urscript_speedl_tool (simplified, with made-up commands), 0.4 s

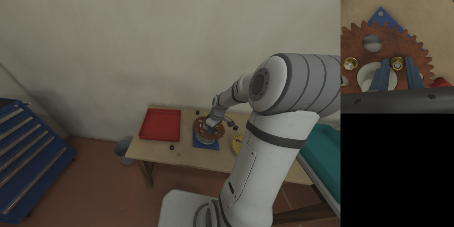R 250 556 451, 0 100 0, -76 0 -65, 24. Base. Head 10 42. Camera 703, 0 67 74, 100 0 0

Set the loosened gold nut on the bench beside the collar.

speedl(in_tool([0.000, -0.001, 0.001, 0.00, 0.01, 0.01]), a=5)
rq_move(255)
set_base([0.000, 0.000, 0.000])
set_head([0.00, 0.00])
